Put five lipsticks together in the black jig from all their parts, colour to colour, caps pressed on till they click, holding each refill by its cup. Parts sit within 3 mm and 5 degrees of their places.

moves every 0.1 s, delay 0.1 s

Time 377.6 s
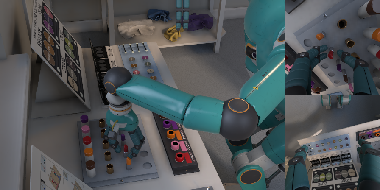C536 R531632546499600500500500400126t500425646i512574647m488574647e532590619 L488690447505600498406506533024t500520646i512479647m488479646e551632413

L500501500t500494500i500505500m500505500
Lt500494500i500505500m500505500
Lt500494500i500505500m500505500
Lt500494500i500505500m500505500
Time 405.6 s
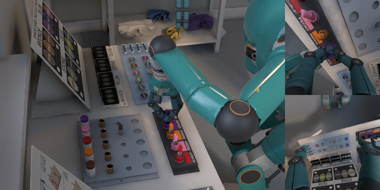C536 R531632546499600500500500400126t500425646i512574647m488574647e532590619 L518683477508600502406507533002t500509645i512495647m488486646e551632413

L500504500
L500505500
L500506500
L500506500
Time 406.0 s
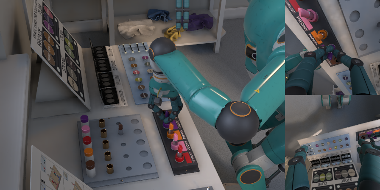C536 R531632546499600500500500400126t500425646i512574647m488574647e532590619 L518684477508600502406507533002t500509645i512495647m488486646e552633412

L500504500
L500502500
hold
Lt500494498m500507498
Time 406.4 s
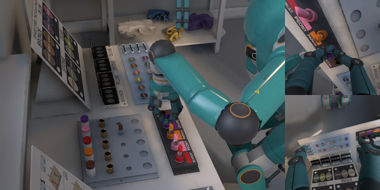C536 R531632546499600500500500400126t500425646i512574647m488574647e532590619 L518686477508600502406507533002t500509645i512495646m488486646e552634412

hold
Lt500495498m500505499
Lt500499499m500502499
Lt500501500i500499500m500499500
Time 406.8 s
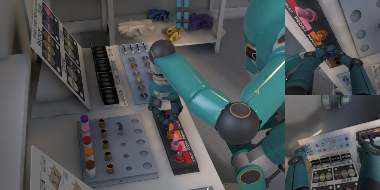C536 R531632546499600500500500400126t500425646i512574647m488574647e532590619 L518686477508600502406507533001t500509645i512495646m488486647e552634412

Lt500502500i500498500m500498500
Lt500503500i500496500m500497500
Lt500505500i500495501m500496500
Lt500512500i500481501m500487500
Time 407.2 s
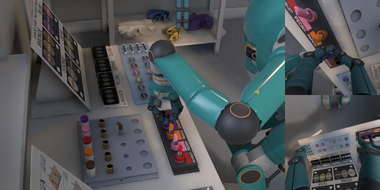C536 R531632546499600500500500400126t500425646i512574647m488574647e532590619 L518686477508600502406507533004t500511645i512495646m488485647e552634412

Lt500516500i500473500m500480499
Li500472500m500486500
Li500485500m500497500
L500499500i500500501m500504500
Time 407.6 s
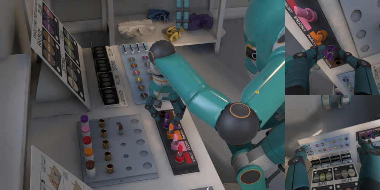C536 R531632546499600500500500400126t500425646i512574647m488574647e532590619 L518686477508600502406507533035t500524646i512475646m488470646e552634412

L500495500i500506501m500505500
L500489500
L500482500
L499477500e498487500
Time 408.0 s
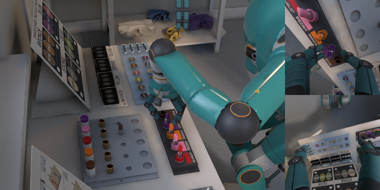C536 R531632546499600500500500400126t500425646i512574647m488574647e532590619 L518685477508600502406507533041t500529645i512470647m488471647e552633412

L492477499499500500500i500501500
L483482497
L471490494499500501500
L460496491
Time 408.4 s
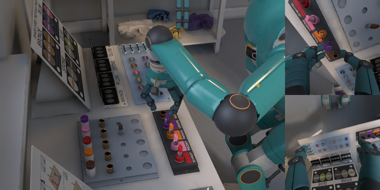C536 R531632546499600500500500400126t500425646i512574647m488574647e532590619 L514675477508600501406507533039t500529645i512472647m488472647e549629414

L455501490499500501500
L454504490
L458506491499500501500
L465507493499500502500
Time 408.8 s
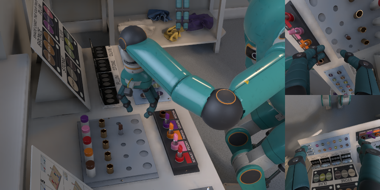C536 R531632546499600500500500400126t500425646i512574647m488574647e532590619 L495675473507600500406507533039t500529645i512472647m488472647e543630421

L476509495
L485509497499500502500
L493507499
L498505500
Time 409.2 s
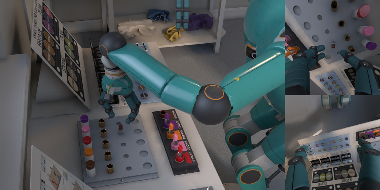C536 R531632546499600500500500400126t500425646i512574647m488574647e532590619 L484678471506600499406506533039t500529645i512472647m488472647e539631426

hold
hold
hold
hold
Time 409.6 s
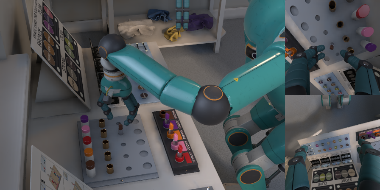C536 R531632546499600500500500400126t500425646i512574647m488574647e532590619 L483679471505600499406505533039t500529645i512472647m488472647e538632426

hold
L500511499t500495500i500505500m500505500
L500522499
L500524500t500495500i500505500m500505500
L500520500t500495500i500505500m500505500
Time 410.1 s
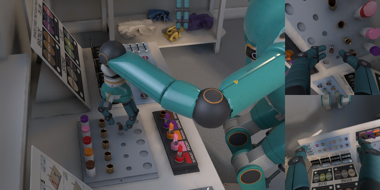C536 R531632546499600500500500400126t500425646i512574647m488574647e532590619 L483686470505600499406505533031t500525645i512476647m488476647e539634426

L501513500t500495500i500505500m500505500
L500507500t500495500i500505500m500505500
Lt500495500i500505500m500505500
Lt500495500i500505500m500505500
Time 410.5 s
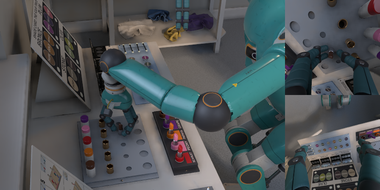C536 R531632546499600500500500400126t500425646i512574647m488574647e532590619 L483691471505600499406505533020t500519645i512482647m488482647e539637426

Lt500495500i500505500m500505500
Lt500495500i500505500m500505500
Lt500495500i500506500m500505500
Lt500495500i500506500m500505500
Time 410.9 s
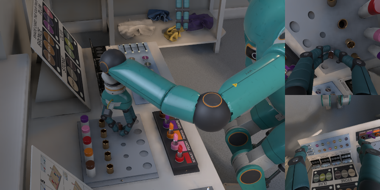C536 R531632546499600500500500400126t500425646i512574647m488574647e532590619 L483690471505600499406505533008t500513645i512488647m488488647e539637426

Lt500501500i500506500m500505500
Lt500497499i500502499m500502499
Lt500493497i500504498m500504498
Lt500491496i500503497m500503498
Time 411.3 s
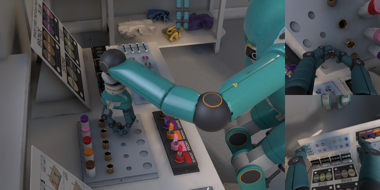C536 R531632546499600500500500400126t500425646i512574647m488574647e532590619 L483690471505600499406505533005t500512646i512491647m488490647e539637426

Li500505498m500505498
L500497500t500493497i500506497
L502492501
L509488505
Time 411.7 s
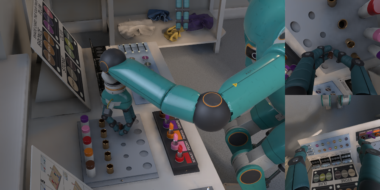C536 R531632546499600500500500400126t500425646i512574647m488574647e532590619 L483690471505600499406505533003t500510645i512490647m488490647e539636426

L517487511
L528486517
L536487522
L540489524
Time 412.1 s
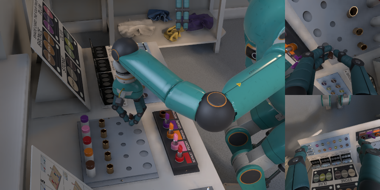C536 R531632546499600500500500400126t500425646i512574647m488574647e532590619 L493684476504600499406505533003t500510645i512490646m488490647e541635423

L541491524500500499500
L538494522
L533497520
L524502515
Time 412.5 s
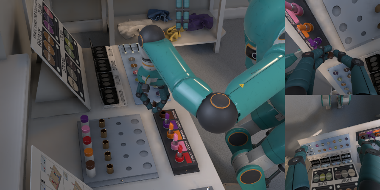C536 R531632546499600500500500400126t500425646i512574647m488574647e532590619 L510680486504600498406505533003t500510645i512490646m488490647e542634422

L515505509
L507505504
L502504501
hold
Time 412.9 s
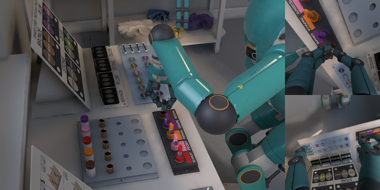C536 R531632546499600500500500400126t500425646i512574647m488574647e532590619 L516682489505600498406505533003t500510645i512490646m488490647e542636422

hold
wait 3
L499502500
L499503500
L500504500
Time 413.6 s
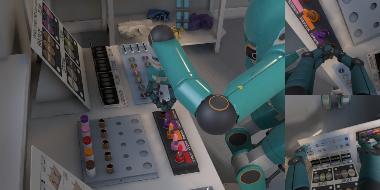C536 R531632546499600500500500400126t500425646i512574647m488574647e532590619 L516682489505600499406505533003t500510645i512490646m488490647e542636422

L501505500
L500506500
L500506500
L500505500
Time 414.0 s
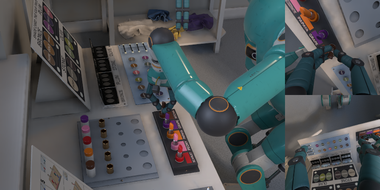C536 R531632546499600500500500400126t500425646i512574647m488574647e532590619 L516685489505600499406505533003t500510645i512490646m488490647e542637422

L500504500
hold
hold
Lt500495499i500504499
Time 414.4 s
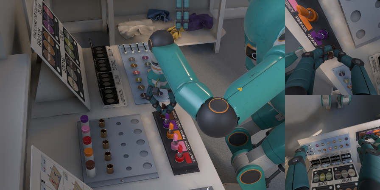C536 R531632546499600500500500400126t500425646i512574647m488574647e532590619 L516686489505600499406505533003t500510645i512491646m488490647e543638422

Lt500498500i500501500m500502500
Lt500501500i500499500m500499500
Lt500502499i500498500m500498500
Lt500503499i500496500m500496500
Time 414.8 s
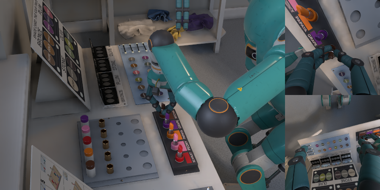C536 R531632546499600500500500400126t500425646i512574647m488574647e532590619 L516686489505600499406505533004t500511646i512490647m488490647e543638422

Lt500504500i500495500m500495500
Lt500512500i500486500m500486500
Lt500515500i500479500m500479500
Lt500512500i500481500m500481500
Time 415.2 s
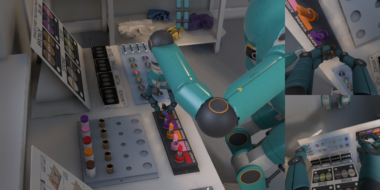C536 R531632546499600500500500400126t500425646i512574647m488574647e532590619 L516686489505600499406505533016t500517645i512484646m488484646e543638422

Li500492500m500493500
Li500501500m500501500
Lt500501500
L500499500
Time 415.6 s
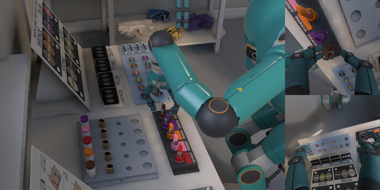C536 R531632546499600500500500400126t500425646i512574647m488574647e532590619 L516686489505600499406505533043t500529645i512468646m488469646e543638422

L500495500
L500489500e498491501
L500481500e497483500
L499475500e497476499
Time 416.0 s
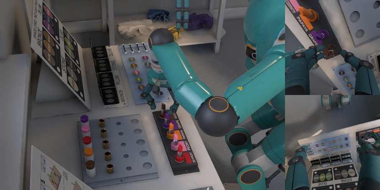C536 R531632546499600500500500400126t500425646i512574647m488574647e532590619 L516684489505600499406505533041t500529645i512471646m488471646e542636422

L492476498e497479500
L481481496
L468491493
L457499491
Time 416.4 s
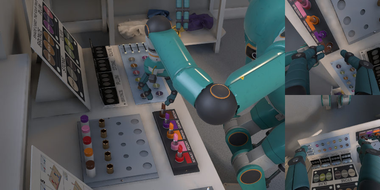C536 R531632546499600500500500400126t500425646i512574647m488574647e532590619 L512674488505600499406505533041t500529645i512471646m488471646e541628423

L452505490
L451508489
L451511489
L452512489
